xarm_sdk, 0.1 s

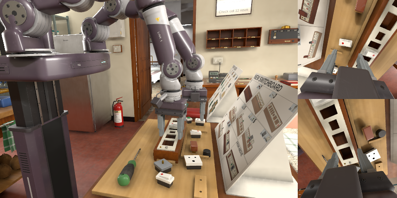R 457 -61 88, -1 0 -100, 99 -16 -1, 56. L 525 100 94, -1 1 -100, -99 -15 1, 59. Base. Camera 551 -662 363, -26 93 -24, 96 26 -3
right.set_servo_cartesian([456.9, -60.9, 87.6, -179.5, -0.2, 80.6])
right.set_gripper_position(507)
left.set_servo_cartesian([524.8, 100.2, 94.4, 179.6, 0.6, -81.3])
left.set_gripper_position(531)
base.move(0.0, 0.0, 0.0)

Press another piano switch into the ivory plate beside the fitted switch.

right.set_servo_cartesian([460.2, -116.4, 83.6, -179.9, -0.2, 77.1])
right.set_gripper_position(521)
left.set_servo_cartesian([536.5, 84.9, 79.3, 180.0, 0.1, -81.3])
base.move(-0.1, 0.1, 0.0)
